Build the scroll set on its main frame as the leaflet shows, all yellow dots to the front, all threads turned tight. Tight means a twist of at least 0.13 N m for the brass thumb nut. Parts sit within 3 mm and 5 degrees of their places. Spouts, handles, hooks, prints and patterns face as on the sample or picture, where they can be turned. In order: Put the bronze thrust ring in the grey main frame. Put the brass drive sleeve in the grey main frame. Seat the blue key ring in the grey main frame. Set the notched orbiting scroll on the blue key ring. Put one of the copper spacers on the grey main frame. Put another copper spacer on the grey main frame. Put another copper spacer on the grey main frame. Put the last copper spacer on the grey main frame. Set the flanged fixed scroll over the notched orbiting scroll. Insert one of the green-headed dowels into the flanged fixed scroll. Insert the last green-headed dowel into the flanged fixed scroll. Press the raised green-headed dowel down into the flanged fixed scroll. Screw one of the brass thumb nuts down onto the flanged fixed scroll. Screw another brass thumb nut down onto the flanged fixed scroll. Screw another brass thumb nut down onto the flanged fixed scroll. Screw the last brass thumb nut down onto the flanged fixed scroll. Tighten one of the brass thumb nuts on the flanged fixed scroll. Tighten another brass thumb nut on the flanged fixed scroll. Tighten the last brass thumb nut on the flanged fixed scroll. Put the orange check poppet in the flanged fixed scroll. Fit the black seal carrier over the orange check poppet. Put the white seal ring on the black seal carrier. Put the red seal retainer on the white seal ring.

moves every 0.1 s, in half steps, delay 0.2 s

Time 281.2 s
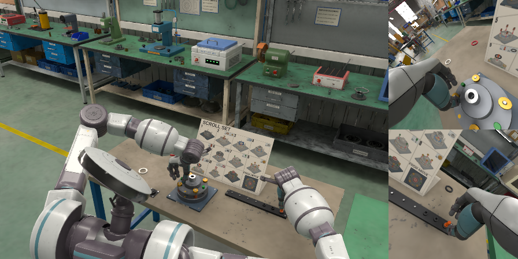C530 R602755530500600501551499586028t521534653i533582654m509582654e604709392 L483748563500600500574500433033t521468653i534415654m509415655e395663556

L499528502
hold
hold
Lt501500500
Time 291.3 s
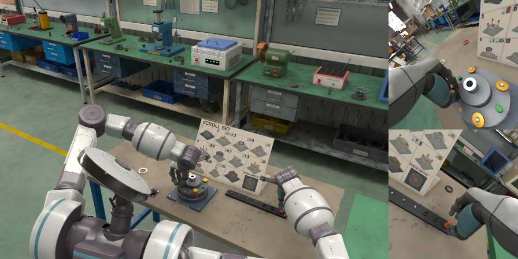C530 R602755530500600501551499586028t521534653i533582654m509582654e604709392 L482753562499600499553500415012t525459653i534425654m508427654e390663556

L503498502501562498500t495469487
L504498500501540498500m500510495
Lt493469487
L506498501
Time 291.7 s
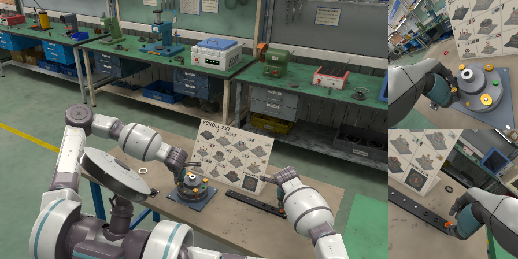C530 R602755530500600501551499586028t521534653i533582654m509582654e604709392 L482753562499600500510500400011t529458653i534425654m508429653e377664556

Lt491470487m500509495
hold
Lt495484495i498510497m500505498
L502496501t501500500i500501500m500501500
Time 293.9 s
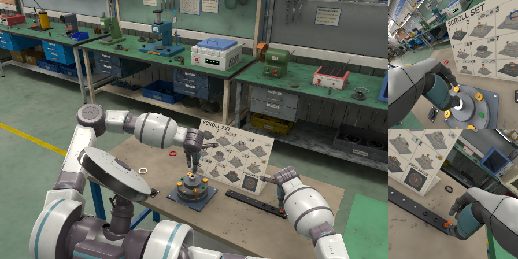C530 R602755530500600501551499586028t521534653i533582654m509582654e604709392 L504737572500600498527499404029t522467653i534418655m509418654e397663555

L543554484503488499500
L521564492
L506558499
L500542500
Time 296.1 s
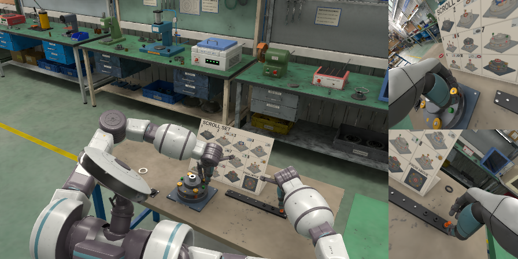C530 R602755530500600501551499586028t521534653i533582654m509582654e604709392 L514753569500600500530500405015t522460653i534426655m509425654e410671556

L501500498498574499500m499515493e423502514
L500498500498576499500i497518493
L499498502499572497500t498470488m500515493
L500498500499562497500e433522513
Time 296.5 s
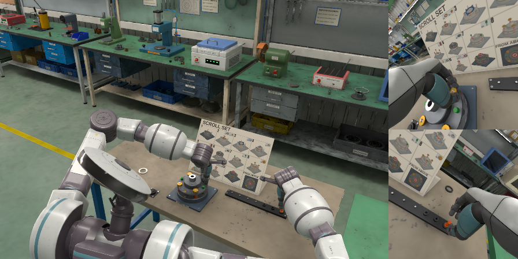C530 R602755530500600501551499586028t521534653i533582654m509582654e604709392 L514753569499600499485499401011t526458652i534428654m507427654e397671559

L502498501499540497500
L503498499t495470488i495518493m501511495
hold
hold
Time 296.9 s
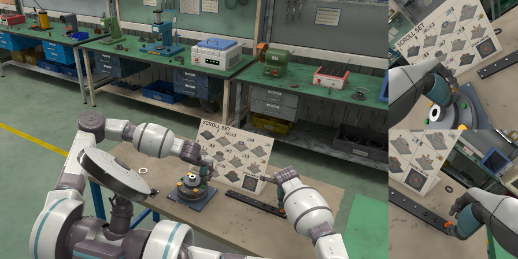C530 R602755530500600501551499586028t521534653i533582654m509582654e604709392 L514753569499600500452500412010t528458652i535427654m507430653e388674560

Lt493470488
Lt496484495i499510497m500505497
Lt501500500i500501500m500501500
L504498498500498500500t500501500i500499500m500499500
L504498498500494500500
L504498498500484500500t499500500i499499500m500499500
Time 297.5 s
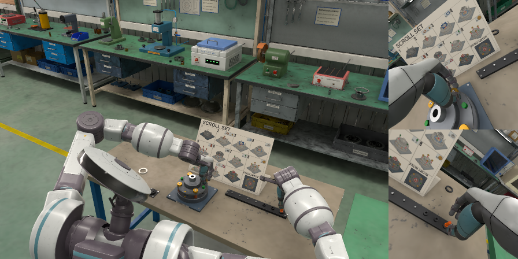C530 R602755530500600501551499586028t521534653i533582654m509582654e604709392 L514753569500600500451500413013t529460653i534425655m508429654e387674560

L504498498500472500500t499500500m500499500
L504500498500452500500t499504499i500495499m500495499e551480489
L504500498499426502500t496506500i500493499m501491500
L503500499499406502500t494506500i500495500m502490500e602480478
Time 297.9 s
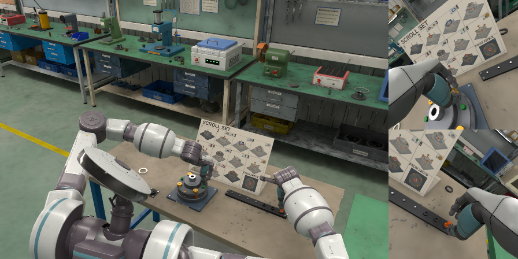C530 R602755530500600501551499586028t521534653i533582654m509582654e604709392 L514753569500600499468499405017t528462653i533423655m508426654e392673560

L503500499501398503500t495502501m501494501
L500500500502416504500t497499500m501499500
L498500499502454504500
Lt499499500i500501500
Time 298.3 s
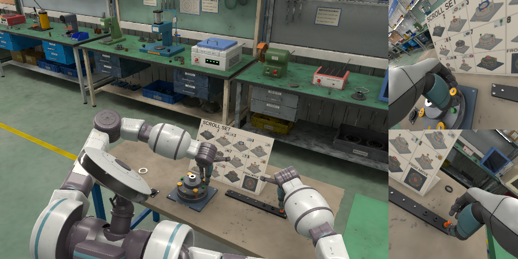C530 R602755530500600501551499586028t521534653i533582654m509582654e604709392 L515752569501600499524499403029t522467653i533418655m509417654e407671557

Lm500501500
hold
Lt500499500i500503499
L502502501t500496500i500506499m500504500
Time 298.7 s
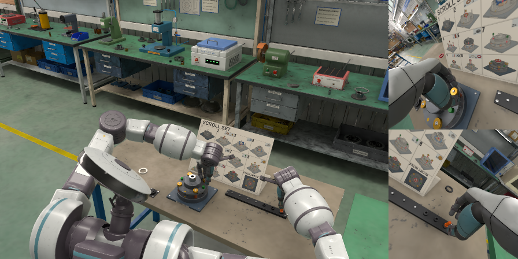C530 R602755530500600501551499586028t521534653i533582654m509582654e604709392 L514752569500600500535500407027t522466653i533419655m509418654e413671556

L500502500i500506500
Lt500496500m500504500
Lt500496500i500501500m500504500
Lt500496500i500499500m500499500
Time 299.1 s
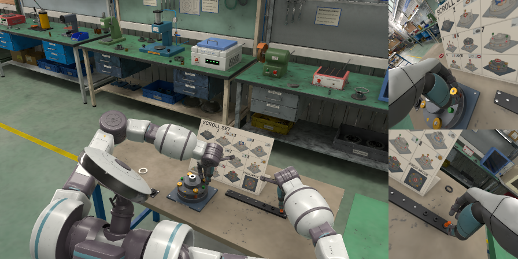C530 R602755530500600501551499586028t521534653i533582654m509582654e604709392 L514753569499600500536500407019t522462653i534424655m509422654e413671556

Lt501489497i499507498m499505498
Lt502480493i498512496m499509496
Lt502478492i498514495m499512495
L499500502500514500500t502478493i498514496e487494502
L499500502500530500500t501478492
L500500500501552498500t502475491i497515495m500511496e450494509
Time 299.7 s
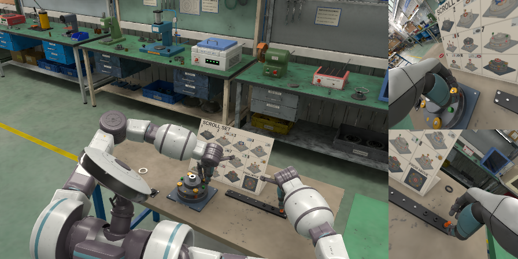C530 R602755530500600501551499586028t521534653i533582654m509582654e604709392 L514753569499600500536500407014t522459653i534425654m509424653e413671556

L500500500499568497500t501471489i497517494m500512496
L500500500498576499500t500468487i497519493m500513495e421502515
L502500501498576499500
L500500500500572500500t496469487
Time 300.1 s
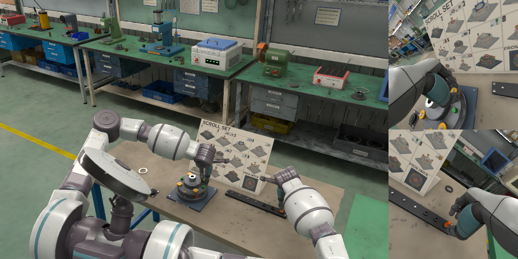C530 R602755530500600501551499586028t521534653i533582654m509582654e604709392 L514753569499600500505500400013t526459653i534425655m509426653e404671557

L499500502499564497500t495469487i497515494m499513494e432520512
L500500500499540497500
Lt492470487
hold
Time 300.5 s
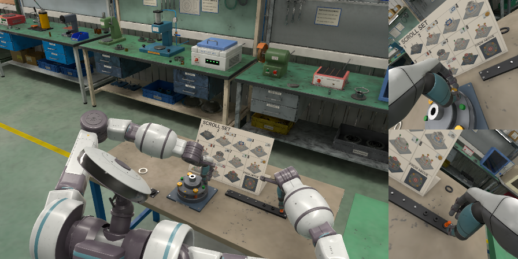C530 R602755530500600501551499586028t521534653i533582654m509582654e604709392 L514753569499600500457500410010t529458653i534428654m508427654e390673560

hold
Lt490470487
Lt494485495i498508497m501506497
L502498501t501500500i500501500m500501500
L502498501500500500500t500501500i500499500m500499500
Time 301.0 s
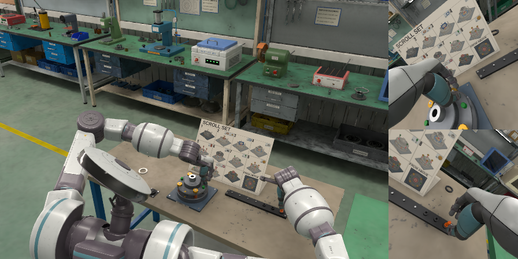C530 R602755530500600501551499586028t521534653i533582654m509582654e604709392 L514753569500600500451500413010t529457652i535427655m507427653e388673560

L502498501500494500500
L501498498500484500500t498500500i500499500m500498500
L501500498500474500500
L503500499500454500500t498504500i500495500m500495500
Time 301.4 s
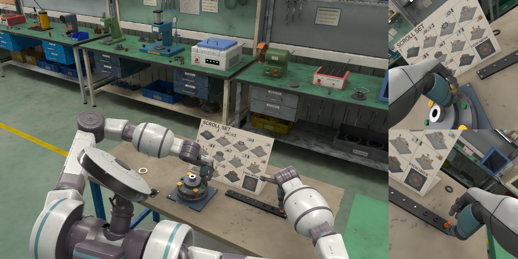C530 R602755530500600501551499586028t521534653i533582654m509582654e604709392 L514753569500600500454500411014t531460653i535426655m507426654e388673560

L502500501499426502500t495506500i499493500m501493500e579482485
L502500501499406502500t493506500i499494500m501493500
L503502499501400503500t494503500i499497500m501497501e605490478
L501502498502420504500t496500500
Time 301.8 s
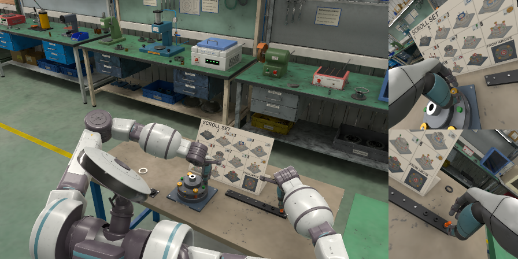C530 R602755530500600501551499586028t521534653i533582654m509582654e604709392 L514752569501600499491499400024t527464653i535420655m508420654e397672559

L500500500502456504500m501501500
hold
hold
L498500499
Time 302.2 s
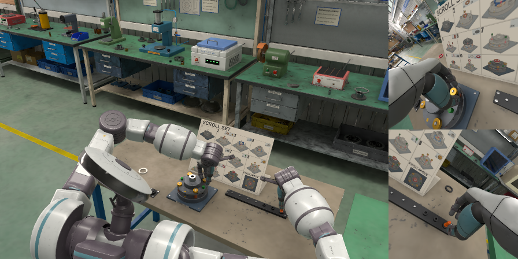C530 R602755530500600501551499586028t521534653i533582654m509582654e604709392 L514752569500600500536500407027t522465653i534418655m509418654e413671556

Lt500499500i500503500m500501500
L501502498t500496500i500506500m500504500
Li500506500
L498502499t499496500i500506500m500505500
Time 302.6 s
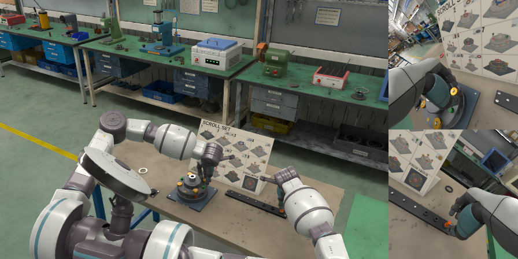C530 R602755530500600501551499586028t521534653i533582654m509582654e604709392 L514752569499600500535500406024t522464653i534421655m509420654e413671556

Lt499496500i500502499m500500501
Lt500496500m500499500
Lt500495499i499505499m500503499
Lt502483494i498512497m499510496
L499500502500502500500t503471488i497518494m499515493
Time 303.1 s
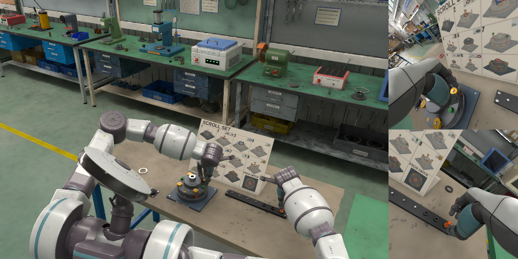C530 R602755530500600501551499586028t521534653i533582654m509582654e604709392 L514753569499600500535500406017t522460653i534424655m509422655e413671556

L500500500500514500500t504468486i496519492m499515493
L500500500500530500500t503474490i497517494m500511495e472492504
L499498502500552500500t502475491m500510496
L500498500500568500500t501472489i497518494m499511496
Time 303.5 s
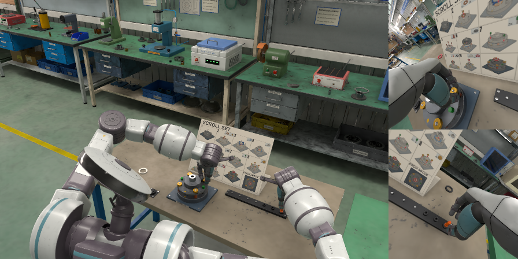C530 R602755530500600501551499586028t521534653i533582654m509582654e604709392 L514753569499600500526500404012t523458652i534425655m509426653e410671556

L502500501499576497500t500468487i496521492m499512495e420506516
L502500501499576497500t498468487
L502498501498572499500
L502498501498564499500t494469487e434520511
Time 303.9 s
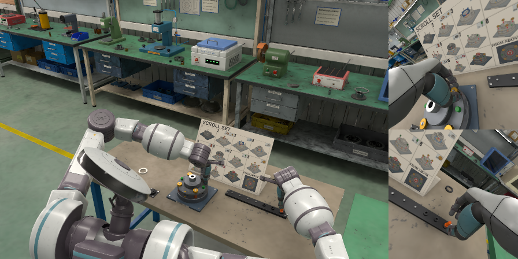C530 R602755530500600501551499586028t521534653i533582654m509582654e604709392 L514753569499600500478500402010t528457653i536427655m507428653e396671559

L501500503498542499500i495517493m501513494
hold
Lt492469487i496516494
hold
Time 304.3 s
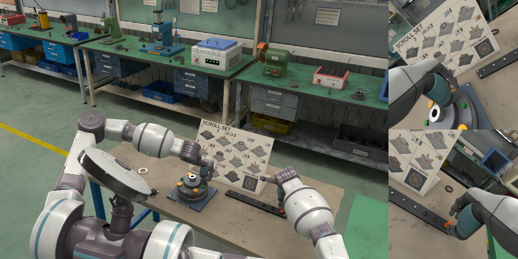C530 R602755530500600501551499586028t521534653i533582654m509582654e604709392 L514753569499600500450499413010t529457653i535428654m508427653e388674560

L500500500
Lt495484494i497508497m500506497
L500498500t500501500i499500500m500501500
Lm500499500
Li500500499
Lt499500500i500500499m500499500
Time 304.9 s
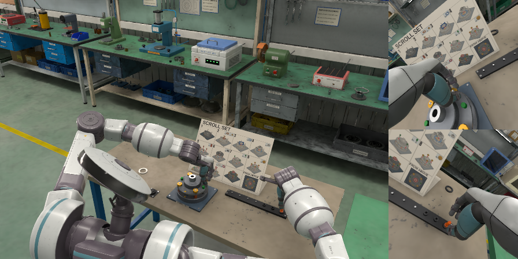C530 R602755530500600501551499586028t521534653i533582654m509582654e604709392 L514753569499600500450499413012t530459653i535426655m508426654e387674560

Lt499501500i500499500m500499500
Lt498504500i500495500m500495500
Lt494508500i500491500m501491500
L501494498t493506500i499492500m501490500
L500482500i499496500m501496500
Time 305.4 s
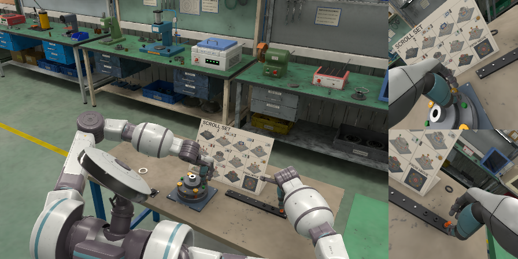C530 R602755530500600501551499586028t521534653i533582654m509582654e604709392 L514753569499600500450499413022t528463653i535421655m508420654e387674560

L498464503t497500500i499500500m501501500
L495450511e489474491
L490448527500504500500
L482456548500510500500t499500500
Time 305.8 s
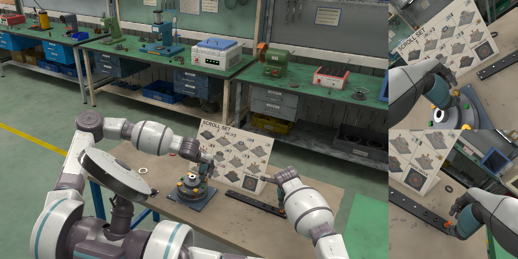C530 R602755530500600501551499586028t521534653i533582654m509582654e604709392 L514746570500600500450499414029t522467653i534418655m509417654e386671559

L468474560500514500500
L448494557500516500500e432516503
L434512539500516500500e420516500
L426526513500514500500
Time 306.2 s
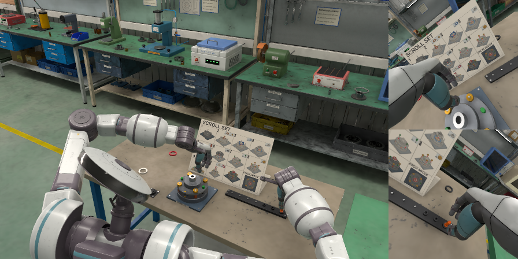C530 R602755530500600501551499586028t521534653i533582654m509582654e604709392 L507740580499600500442499418029t522466653i534418655m509418654e377672559

L437540499500510500500
L459550494498508499500
L480548497
L494536499e493514503
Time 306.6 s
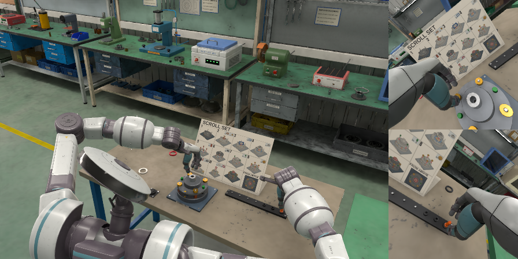C530 R602755530500600501551499586028t521534653i533582654m509582654e604709392 L495747581500600500436500423029t522466653i534418655m509418654e363677559

L500522500
hold
hold
hold
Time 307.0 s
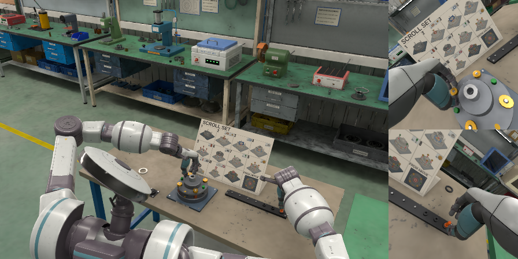C530 R602755530500600501551499586028t521534653i533582654m509582654e604709392 L494753581500600499436499424029t521466653i534418655m509418654e362680560

hold
L500500500t500497500i500503500m500503500
L500502500t500495500i500505500m500504500
L500502500503500499500i500505500
Lt500496500i500505500m500504500
Lt500496500i500505500m500504501
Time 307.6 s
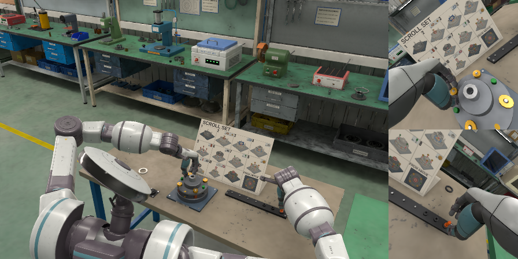C530 R602755530500600501551499586028t521534653i533582654m509582654e604709392 L494753581500600499436499424024t521464653i534420655m509420654e362680560

Lt500501500i500500499m500504501
Lt501495499i499504499m499502499
L500500500500502500500t502481494i498510497m499507496
L499500502500514500500t504470489i498515495m499512493
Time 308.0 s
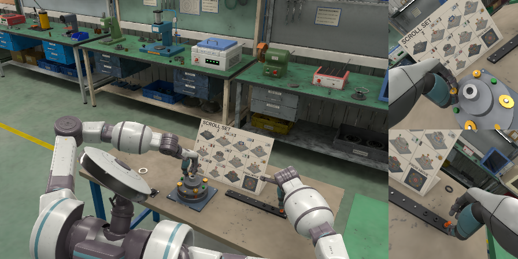C530 R602755530500600501551499586028t521534653i533582654m509582654e604709392 L494753581500600500436500424019t521462654i534423655m509424655e362680560

L499500502500528500500t503476492i498512496m499509496
L499498502500548500500t503475491i498513495m499510495e475516499
L499498502500564500500t503472490i497514495m499512495
L501498503498570499500t502470488i497516494m500513494
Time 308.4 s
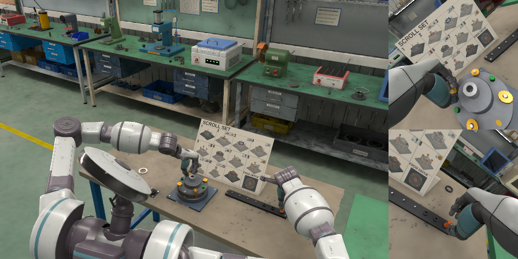C530 R602755530500600501551499586028t521534653i533582654m509582654e604709392 L494753581500600500426500433013t522459653i534425654m508425653e359682560

L501498503498570499500t501469487i497517494m500513494
L502498501498568499500t499470487e499544509
L503498499500562500500t497470487m500511495
L504498498500542500500
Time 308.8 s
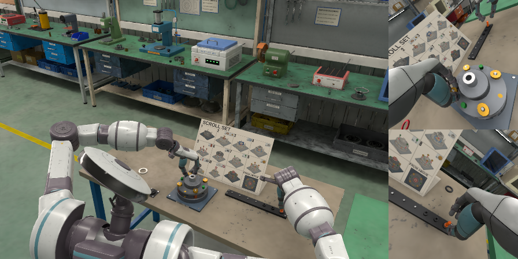C530 R602755530500600501551499586028t521534653i533582654m509582654e604709392 L494753581499600500403500474011t527457652i534425654m508427653e356690561

hold
Lt494471488i496519493
L502498497
Lt492471487
